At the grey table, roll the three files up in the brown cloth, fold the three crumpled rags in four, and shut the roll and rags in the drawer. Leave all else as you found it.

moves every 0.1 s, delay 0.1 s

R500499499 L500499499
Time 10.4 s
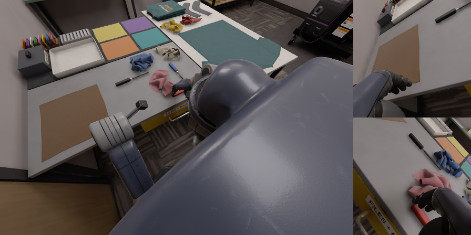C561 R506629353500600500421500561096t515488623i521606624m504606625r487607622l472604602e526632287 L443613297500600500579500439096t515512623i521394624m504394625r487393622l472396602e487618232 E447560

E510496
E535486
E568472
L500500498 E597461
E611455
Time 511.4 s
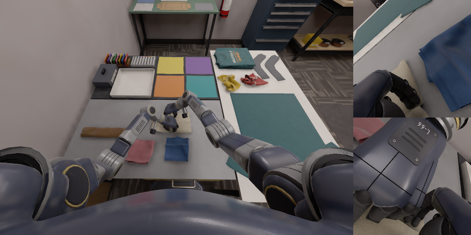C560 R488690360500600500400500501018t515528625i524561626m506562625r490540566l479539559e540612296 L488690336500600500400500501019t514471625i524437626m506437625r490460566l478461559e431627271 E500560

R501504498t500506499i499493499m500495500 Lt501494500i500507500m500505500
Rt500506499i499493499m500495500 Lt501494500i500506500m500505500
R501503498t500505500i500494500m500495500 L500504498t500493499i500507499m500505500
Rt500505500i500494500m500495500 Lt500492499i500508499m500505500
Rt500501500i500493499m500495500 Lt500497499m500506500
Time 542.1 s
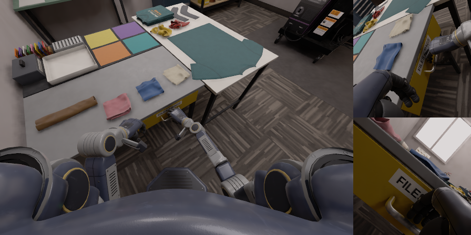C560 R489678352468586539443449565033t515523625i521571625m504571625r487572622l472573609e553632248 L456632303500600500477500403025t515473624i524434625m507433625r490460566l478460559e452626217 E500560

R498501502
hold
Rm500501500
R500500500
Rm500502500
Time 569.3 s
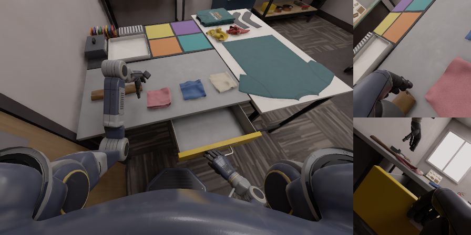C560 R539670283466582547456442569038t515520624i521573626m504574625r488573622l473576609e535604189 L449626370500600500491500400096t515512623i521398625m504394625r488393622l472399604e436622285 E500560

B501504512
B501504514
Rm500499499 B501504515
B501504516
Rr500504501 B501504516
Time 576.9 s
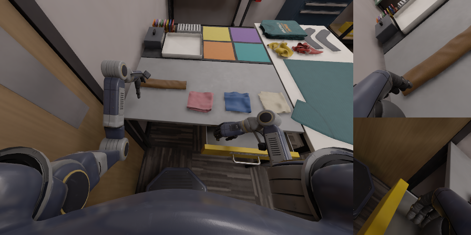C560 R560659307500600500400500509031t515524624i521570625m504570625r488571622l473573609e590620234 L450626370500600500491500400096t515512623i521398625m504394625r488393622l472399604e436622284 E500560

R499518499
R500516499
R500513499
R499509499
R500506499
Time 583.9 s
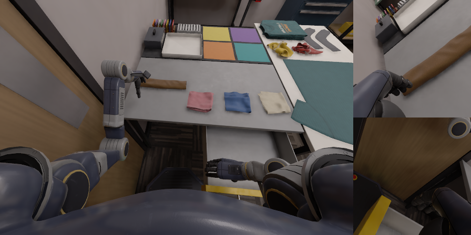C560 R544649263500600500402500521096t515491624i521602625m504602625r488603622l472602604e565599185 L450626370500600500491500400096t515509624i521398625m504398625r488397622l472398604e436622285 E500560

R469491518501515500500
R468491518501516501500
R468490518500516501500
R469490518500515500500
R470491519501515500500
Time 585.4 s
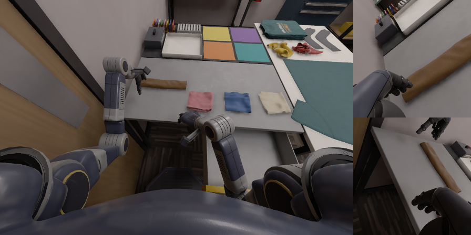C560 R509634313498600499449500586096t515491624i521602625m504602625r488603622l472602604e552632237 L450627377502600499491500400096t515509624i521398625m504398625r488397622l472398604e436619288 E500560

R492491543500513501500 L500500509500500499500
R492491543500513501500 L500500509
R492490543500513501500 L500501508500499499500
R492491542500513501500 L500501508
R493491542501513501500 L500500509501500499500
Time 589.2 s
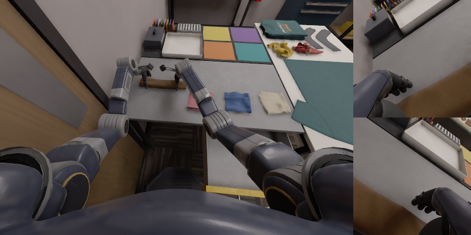C560 R500646400490599501509500600096t515491624i521602625m504602625r488603622l472602604e537605302 L451646405511599499492500400096t515509624i521398625m504398625r488397622l472398604e438607302 E500560

R501508499 L501507499
R501505499 L501505499
hold
hold
hold
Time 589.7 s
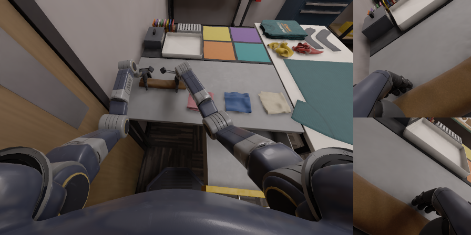C560 R500650400490599501509500600096t515491624i521602625m504602625r488603622l472602604e537606301 L451650405511599499492500400096t515509624i521398625m504398625r488397622l472398604e438608302 E500560

Rt500510500i500490500m500491500r500492500l501494503 Lt500491500i500506500m500508500r500508500l500504502
Rt500513500i500487500m500487500r500488500l501491504 Lt500487500i500510500m500512500r500512500l500506503
Rt500512500i500489500m500487500r500488500l501490504 Lt500488500i500510500m500512500r500512500l500506503
Rt500512500i500488500m500488500r500488500l500491503 Lt500489500i500510500m500512500r500512500l500507503
Rt500514500i500488500m500488500r500488500l500488501 L500499499500501500500t500487500i500511500m500512500r500512500l500509503
Rt500513500i500488500m500488500r500488500l500486501 Lt500487500i500510500m500512500r500512500l500510502
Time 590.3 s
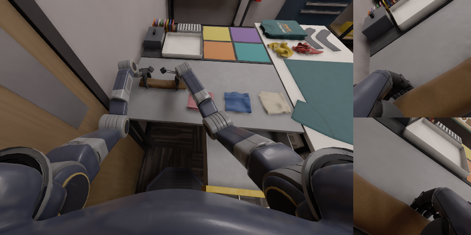C560 R500650400490599501509500600065t515507624i521586625m504586625r488588622l473590609e537606301 L451650405511599499492500400067t515494624i521411626m504413625r488412622l472406607e438608302 E500560

Rt500511500i500488500m500488500r500488500l500489500 Lt500489500i500510500m500512500r499512500l500513501
Rt500498500i500488500m500488500r500488500l500489500 Lt500490500i500511500m500512500r499512500l500511500
Rt500501499i500499499m500499499r500494500l500497500 Lt500502500i500512500m500503500r500512500l500510499
Rt501509499i500497499m500499499r500494500l500496500 Li500513499m500496499r500512500l500510500
Rt501518498i499494499m500497499l500497500 Lt500501500i500512500m500497500r500503500l500509500
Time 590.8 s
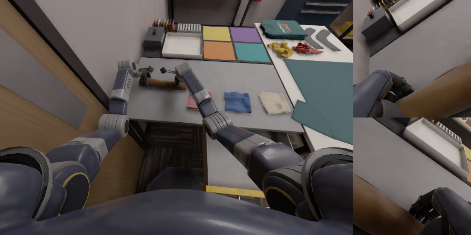C560 R500650400490599501509500600045t515512624i521571625m504572625r488571622l473572609e537606301 L451650405511599499491500400040t515482625i521427626m504428626r487432622l472425609e438607302 E500560

Rt501520497i499490498m500494499 Lt500489499i500502499m500506499r500499500l500505500
Rt501515497i500491498m500494499r500495499l500496500 Lt501482497i500502498m500509499
Rt501511498i500493499m500494500r500494500l500495500 Lt501479496i500505497m500510498r500501500l501502500
Ri500493499m500495500r500495500 Lt501484497i500507498m500507499l501503500
Rt500508498i500492498m500496499r500496500l500496500 Li500508499r500503500
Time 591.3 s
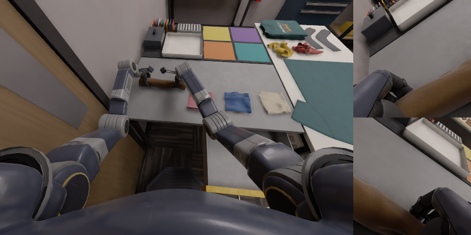C560 R500650400490599501509500600020t516531622i521565624m504566624r488565622l473566610e537606301 L451650405511599499491500400024t516473623i521434624m504433624r487435622l472433609e438607302 E500560

Rt500510498i500491498m500495499r500496499l500496500 Lt501489497m501504499r500503500l500503500
Ri500491498r500496499 Lt501488497i499510498m501505499r500503500l500503500
Lt501487497m500506499r500503500l500503500
Rt501513497i499490498m500495499r500496500l499498500
Rr500496500 Lt501486496i500511498m500506499r500502500l500502500
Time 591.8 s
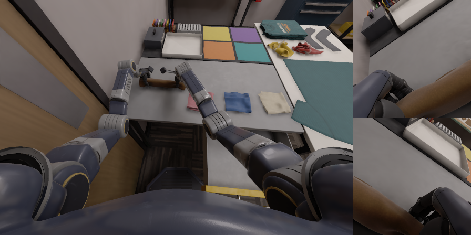C560 R500649400490599501509500600019t516529623i521563625m504563625r487562622l473561610e537606301 L451650405511599499491500400022t516472624i521435625m504436625r487440622l473438609e438607302 E500560

Rt501514496i500490498m500495499r500495499l500498500 Lt501485496r500502500
Rt501515496i500489497m500494499l500498500 Li500511497m501506498l500502500
Rt501516496r501495499 Lt501483496i499512497m500507498r500502500
Rm500494498 Lm500507498
Rt501517495i499489497r501496498l500498500 Lt501482495r500502499l500501500
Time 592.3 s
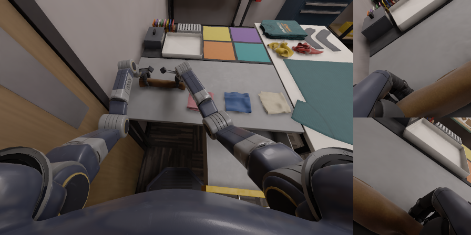C560 R500650400490599501509500600019t515528624i521562625m504561625r487560622l472558610e537606301 L451650405511599499491500400021t515473624i521436626m504438625r487443622l473441609e438607302 E500560

Rt502518495m500495498r500495498 Lt501481495i500512497m501507498r500502499l500502500
Rr500496498 Lr500502500
Ri500489497r500497499
Rm501495498 Lt502480494i499513496m500508497l500501500
Rl500499500 Lr500501500
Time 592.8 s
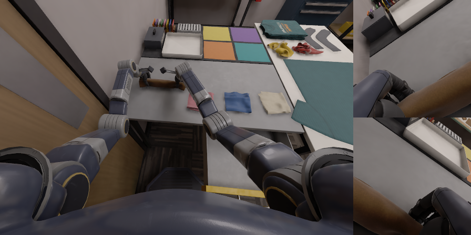C560 R500650400490599501509500600018t515528624i520560626m504560625r487558622l472556610e537606301 L451650405511599499491500400021t515473625i521437626m504438626r487445622l472443609e438607302 E500560

Rm500494498
hold
hold
Rt501519494
hold
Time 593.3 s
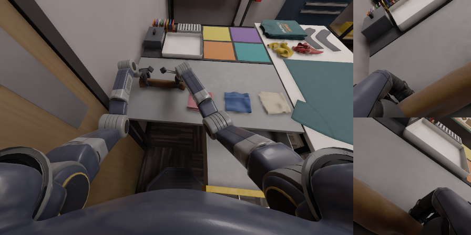C560 R500649400490599501509500600017t516527624i521560626m503560625r487558622l472555610e537606302 L451650405511599499491500400019t515472624i521437626m504440625r487446622l472444609e438607302 E500560

hold
hold
Rt501519495
hold
hold
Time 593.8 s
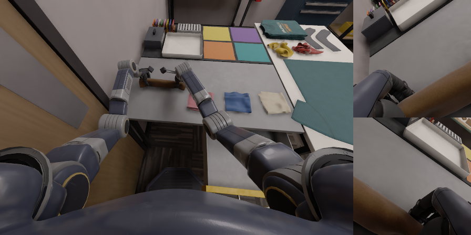C560 R500649400490599501509500600017t515527624i521560626m503560625r487558622l472555610e537606302 L451650405511599499491500400018t515472624i521437626m504440625r487446622l472444609e438607302 E500560

hold
hold
hold
Rt501518495l500499500
hold
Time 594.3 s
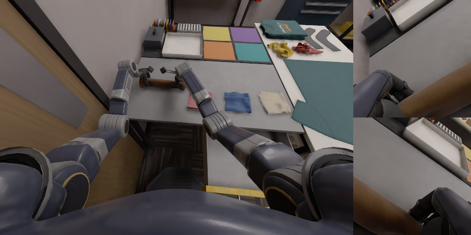C560 R500649400490599501509500600017t515527624i521560626m503559625r487558622l472555610e537606302 L451650405511599499491500400018t516472624i521437626m504440625r487446622l472444609e438607302 E500560

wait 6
Rt501517496m501495499
hold
hold
hold
Rt502516496i500491497
Rt501515496
Ri499492498
Rt501514497i499492498
hold
Rl500499500
Rt501513497m500496499
Rt501512497i500493498
hold
Rt501511498
Ri499494498m500497499
Rt501510498
hold
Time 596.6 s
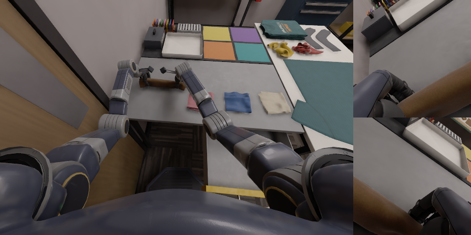C560 R500649400490599501509500600018t514526625i521559626m504559626r487558621l473554610e537606302 L451650405511599499491500400018t516472624i521437626m504440625r487446622l472444609e438607302 E500560

Rr500499499
Rt501510498
Rt501509498
hold
Rr501500500
Rt501510498
hold
Rt501511498
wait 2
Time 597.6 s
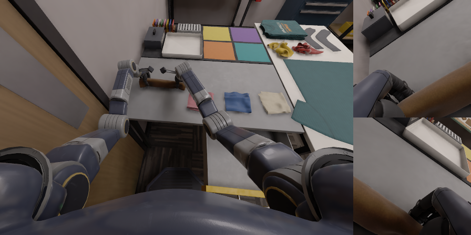C560 R500649400490599501509500600018t515526625i521559626m504559626r488558622l473554610e537606302 L451650405511599499491500400018t516472624i521437626m504440625r487446622l472444609e438607302 E500560

L501498498
R500498498t501510498 L501497498
R500496498 L501494498
R500493498 L500492498
R500490497 L500491497
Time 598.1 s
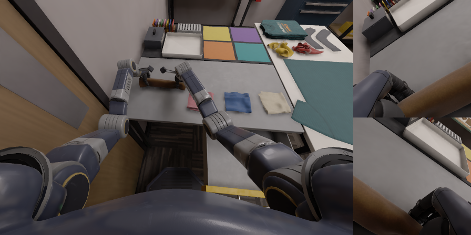C560 R500649399490599501509500600018t514526625i521559626m504559626r488559622l473554610e537606301 L451648404511599499491500400018t515472624i521437626m504440625r487446622l472444609e438608302 E500560

R501489497 L500490496
R501489496 L500489496
R500488496t501509498 L500488496
R500487495i500495499 L501487494
R500486493 L501487493
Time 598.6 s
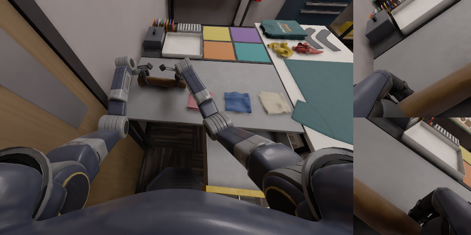C560 R500643398490599501509500600018t514526625i521559626m504559626r488558622l473554610e537606301 L450643403510599499491500400018t515472624i521437626m504440625r487446622l472444609e438608301 E500560

R500486491e505501500 L500487491
R500486491e505500500 L500486490
R500486490 L500485490
R500486490t501508499 L500485491
R500487491 L500487491
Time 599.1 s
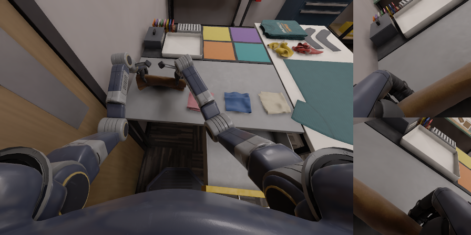C560 R500636393490599501509500600018t514526625i521560626m504559626r488558622l473554610e539608300 L450636398511599499491500400018t515472624i521437626m504440625r487446622l472444609e437610299 E500560

R500488493 L499489492
R500491494l500499500 L499492494
R501495496t501507499 L500494496
R501497498
hold
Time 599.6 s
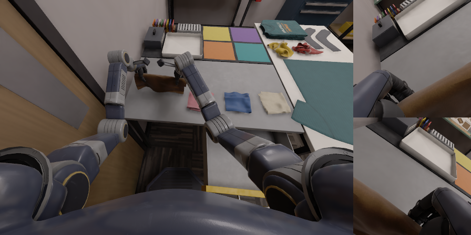C560 R499632391490599501509500600019t514526625i521559626m504559626r488558622l473553610e539609299 L450632396511599499491500400018t515472624i521437626m504440625r487446622l472444609e437611298 E500560

Ri500496499
hold
hold
hold
hold
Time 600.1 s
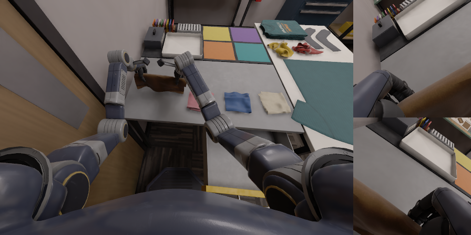C560 R499632391490599501509500600019t515525626i521559626m504559626r488558622l473553610e539608299 L450632396511599499491500400018t515472624i521437626m504440625r487446622l472444609e436611299 E500560

hold
hold
hold
hold
hold
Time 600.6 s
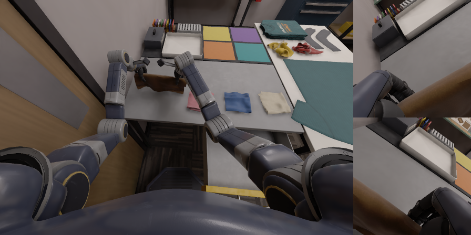C560 R499632391490599501509500600019t515525626i521559626m504559626r488558622l473553610e539608299 L450632396511599499491500400018t515472624i521437626m504440625r487446622l472444609e436611299 E500560

hold
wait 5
L501498498
R502497498t501511498i500494498m500496499 L502496498t501482495
R503495498500499500500t501517496i499491497m500495498 L503494497
R504491497t502522494i499488496m500493498r500498499 L504490497
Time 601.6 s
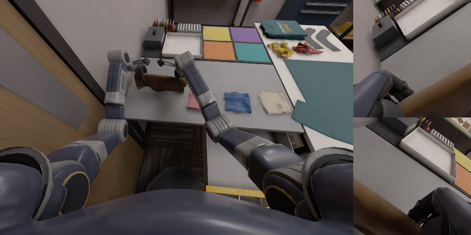C560 R500632391490599501509500600018t515526626i521559626m504558626r488558622l473553610e539608299 L450631395511599499491500400018t515472624i521437626m504440625r487446622l472444609e437611298 E500560

R506487496t502523493m501493497l500499500 L506487496500499500500m501506498l500501500
R508484496500499501500 L508484494
R510483495i499487496 L509483493500499500500
R512485494500499500500 L512485492m500506498r500501500
R514488494 L514488491500499500500
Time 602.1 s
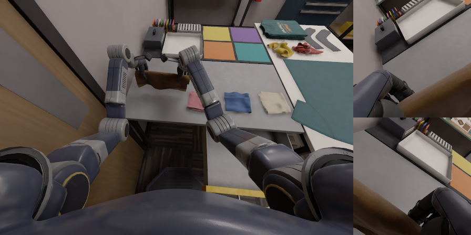C560 R504624389489599501507500600018t514526625i521559627m505559626r488558621l473552610e541608300 L454624393511599499493500400018t515472624i521437626m504440626r487446622l472445609e438610299 E500560

R516492493500499500500 L516492490
R519495491500498500500 L519495489500499500500
R521497490500498500500 L521496487500498500500
R521497490500498500500 L520497487
R521498490 L521498487500499500500
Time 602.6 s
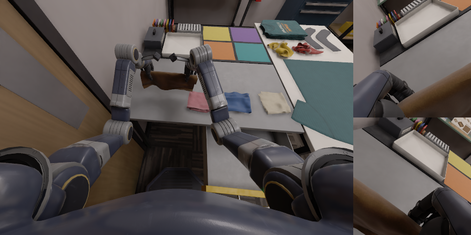C560 R513622385489599501504500600018t514526625i521559627m505559626r488558621l473552610e545611297 L464621387511599500496500400018t515472624i521437626m504440626r487447622l472445609e441612298 E500560

R520498491500499500500 L520498487500498500500
R518498492500498500500 L518497488
R516498493 L515498490499499500500
R511498494 L511498493
R507498496500499500500 L507498495500499500500
